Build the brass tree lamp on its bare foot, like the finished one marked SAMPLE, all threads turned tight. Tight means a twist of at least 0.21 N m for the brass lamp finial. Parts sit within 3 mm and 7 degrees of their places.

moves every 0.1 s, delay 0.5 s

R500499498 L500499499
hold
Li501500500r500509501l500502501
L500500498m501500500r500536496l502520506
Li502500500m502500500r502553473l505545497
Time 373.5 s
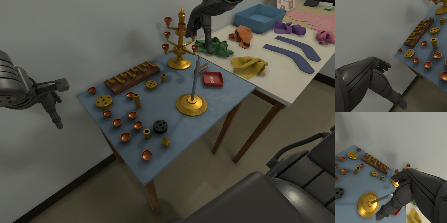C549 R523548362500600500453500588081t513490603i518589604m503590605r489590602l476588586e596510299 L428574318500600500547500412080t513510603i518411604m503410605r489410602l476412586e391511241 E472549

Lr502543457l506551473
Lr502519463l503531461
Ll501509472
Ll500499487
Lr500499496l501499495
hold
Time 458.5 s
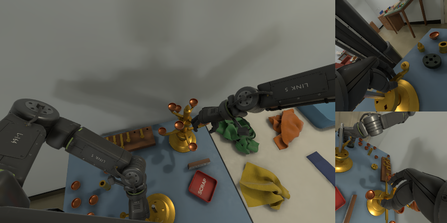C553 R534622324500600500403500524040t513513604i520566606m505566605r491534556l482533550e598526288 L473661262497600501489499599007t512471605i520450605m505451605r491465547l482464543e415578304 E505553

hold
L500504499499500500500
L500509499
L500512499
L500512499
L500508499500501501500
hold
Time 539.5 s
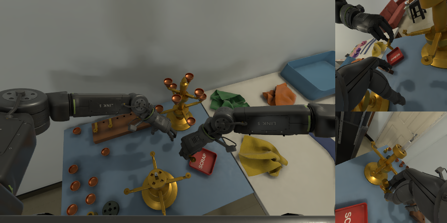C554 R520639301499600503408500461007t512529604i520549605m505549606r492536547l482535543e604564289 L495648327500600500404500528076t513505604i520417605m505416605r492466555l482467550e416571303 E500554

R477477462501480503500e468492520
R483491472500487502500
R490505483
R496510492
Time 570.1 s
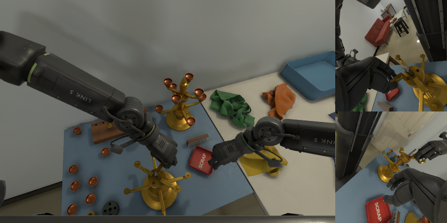C554 R545633291500600500403500475020t513523605i520556605m505556606r492534555l482533550e622556264 L497617289500600501414500551007t512472604i520452606m505451605r491465547l482465543e419530307 E500554

L500505498
hold
L499501499
hold
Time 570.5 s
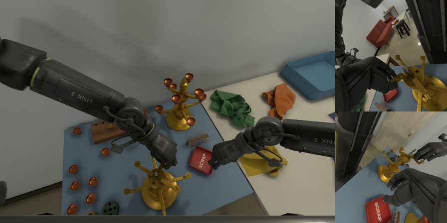C554 R545633291500600500403500475020t513523605i520556605m505556606r492534555l482533550e622556264 L497619289501600496413503550007t512472604i520452606m505451605r491465547l482465543e417533307 E500554

hold
hold
hold
hold
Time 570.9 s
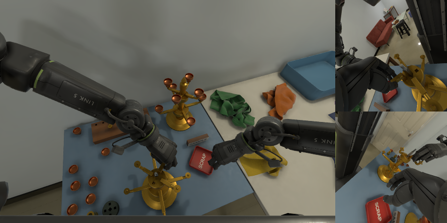C554 R545633291500600500403500475020t513523605i520556605m505556606r492534555l482533550e622556264 L497620289501600496413503550007t512472604i520452606m505451605r491465547l482465543e417534308 E500554

L499504499500500501500i498508497m500505498r500499499
L499508499
L499511499500499501500
L499511499
L499508499
hold
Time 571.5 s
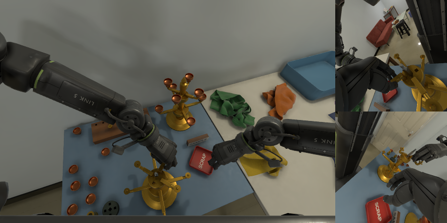C554 R545633291500600500403500475020t513523605i520556605m505556606r492534555l482533550e622556264 L497620289501600496413503550007t512472604i520452606m505451605r491465547l482465543e417535308 E500554

hold
hold
hold
hold
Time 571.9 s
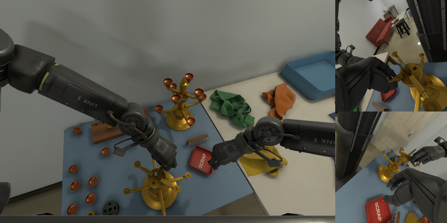C554 R545633291500600500403500475020t513523605i520556605m505556606r492534555l482533550e622556264 L497624289500600496413502549007t512472604i520452606m505451605r491464547l482465543e419536308 E500554

hold
Lt501494498i500504499m500503499
Lt499500500i500501500m500501500
Lt500501500i500499500m500499500
Lt500501500i499498500m500498500
Lt500502500i499497500m500497500
Lt500502500i500497500m500497500
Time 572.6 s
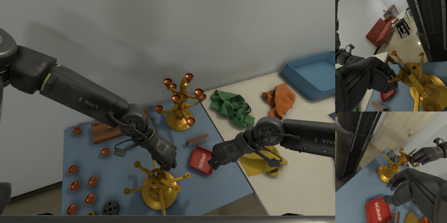C554 R545633291500600500403500475020t513523605i520556605m505556606r492534555l482533550e622556264 L497625289500600496413502549008t512472604i520452606m505451605r491464547l482465543e419536309 E500554

Lt501504500i500494500m500495500r500501503l500500502
Lt501502500l500501503
Lr500502506l500502505
Li500500499r500500503
Lr500500503l500500503
Ll501500501
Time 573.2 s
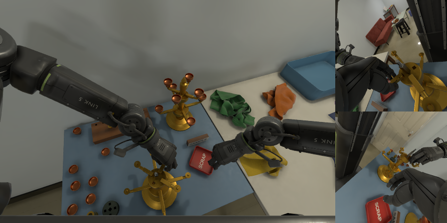C554 R545633291500600500403500475020t513523605i520556605m505556606r492534555l482533550e622556264 L497625289500600496413502549014t512475605i519449606m505448606r491464547l482465543e419536309 E500554

Li501500500r500500502l501500501
Ll501500501
L499496498l500500501
L499490499r500501501l500500501
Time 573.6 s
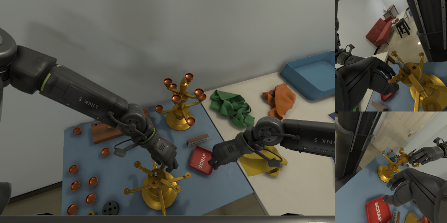C554 R545633291500600500403500475020t513523605i520556605m505556606r492534555l482533550e622556264 L497625289500600496413502549020t513477605i519444606m505444606r491466552l481467547e419536309 E500554

L498484500
L496479502500499500500
L488482510500497500500
L476490521501495499500
L463500532501492499500
L453510540502488499500
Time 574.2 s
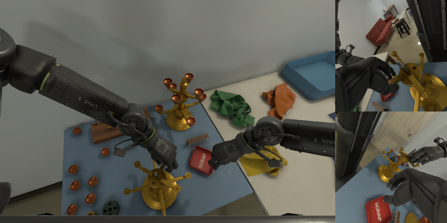C554 R545633291500600500403500475020t513523605i520556605m505556606r492534555l482533550e622556264 L497624289500600496413502549020t513477605i520445605m505444606r491465555l482467550e419535308 E500554

L448517544503485499500
L446522546504483500500e457528469
L446524546504482500500e462530469
L446526546504481501500
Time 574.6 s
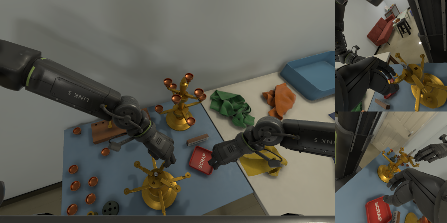C554 R545633291500600500403500475020t513523605i520556605m505556606r492534555l482533550e622556264 L494618292500600496412502547020t513477605i520445605m505444606r491466555l482467550e413533306 E500554

L446527546505479501500
L447528547505479501500
L447529547505478501500
L448530546505479501500
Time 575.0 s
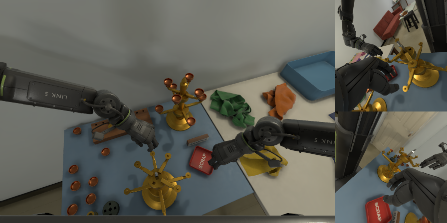C554 R545633291500600500403500475020t513523605i520556605m505556606r492534555l482533550e623556264 L479622306502600499406503533020t513477605i520445605m505444606r491466555l482467550e398540297 E500554

L448530546506479501500
L449531546505480502500
L450532545505481502500
L451534545504483502500
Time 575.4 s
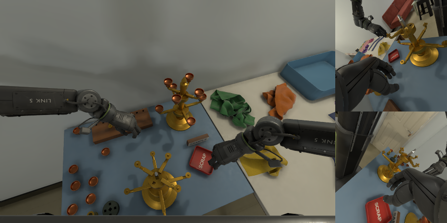C554 R545633291500600500403500475020t513523605i520556605m505556606r492534555l482533550e623556264 L463631322502600504401502512020t513477605i520445605m505444606r491466555l482467550e389547288 E500554

L456535541504485502500
L463536535504488502500
L473533525503491501500
L485530515
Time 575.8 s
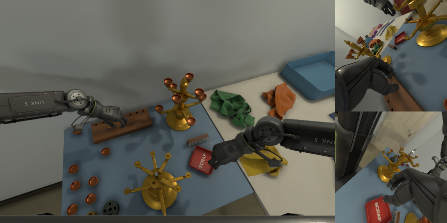C554 R545633292500600500403500475020t513523605i520556605m505556606r492534555l482533550e623556264 L446640337500600508401501489020t513477605i520445605m505444606r491466555l482467550e387554285 E500554

L494522508
L499513503501499501500
hold
hold
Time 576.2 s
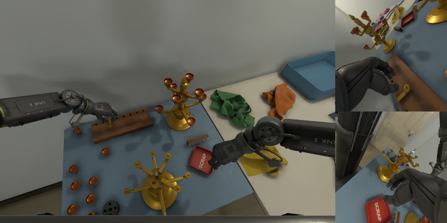C554 R545633291500600500403500475020t513523605i520556605m505556606r492534555l482533550e623556264 L431652351497599511404500472020t513477605i520445605m505444606r491466555l482467550e390563286 E500554

hold
hold
hold
hold
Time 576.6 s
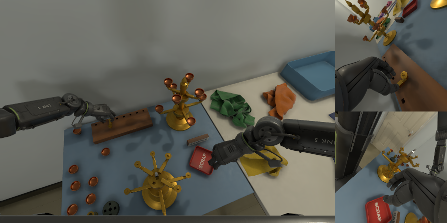C554 R545633291500600500403500475020t513523605i520556605m505556606r492534555l482533550e623556264 L427660355496599512405500468020t513477605i520445605m505444606r491466555l482467550e394570288 E500554

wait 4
L501499499
hold
hold
hold
L501504500500499500500
L502510500
L502514500
L501516500
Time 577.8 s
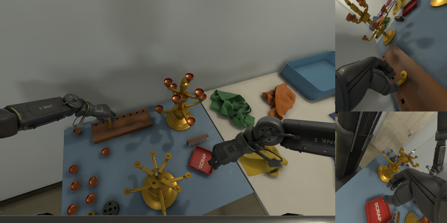C554 R545633291500600500403500475020t513523605i520556605m505556606r492534555l482533550e623556264 L427660355495599513405499468020t513477605i520445605m505444606r491466555l482467550e394571288 E500554

L500516500
L500515499
L500510499
hold
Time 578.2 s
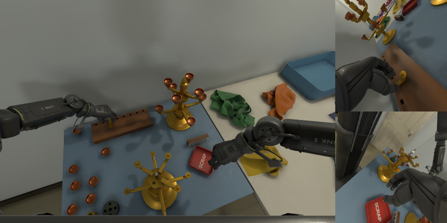C554 R545633291500600500403500475020t513523605i520556605m505556606r492534555l482533550e623556264 L428662356495599513406499467020t513477605i520445605m505444606r491466555l482467550e395571288 E500554

L500502499
hold
hold
hold
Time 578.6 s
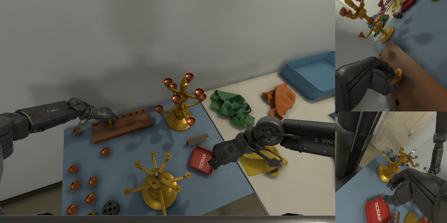C554 R545633291500600500403500475020t513523605i520556605m505556606r492534555l482533550e623556264 L428667356495599513406499467020t513477605i520445605m505444606r491466555l482467550e398576289 E500554

Lt500495500i500504501m500506500
hold
Lt500495500i500505500m500506500
Lt500499500i500508500m500506500
Lm500506500
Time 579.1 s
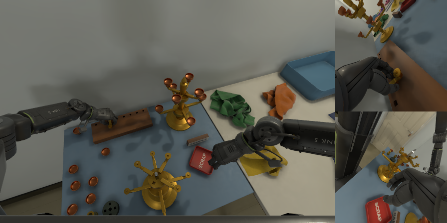C554 R545633292500600500403500475020t513523605i520556605m505556606r492534555l482533550e622556265 L428668356495599513406500467020t513477605i520445605m505444606r491466555l482467550e399577289 E500554

Li499507499
Lt500492498i499503498m500502498
Lt501486496i499504497m500502497r500500498l500500498
Lt501483494i499504497m499503497l501500498
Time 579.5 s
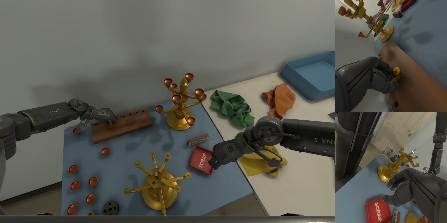C554 R545633292500600500403500475020t513523605i520556605m505556606r492534555l482533550e622556265 L428668356495599513406500467011t513473605i520449606m505450606r491466555l482467550e398577289 E500554

Lt501485495i499506498m499505498r500500497
L499498499t501487496i498507498l501499498
L499493499r500500498
L499488499m500506497r500500498l500500498
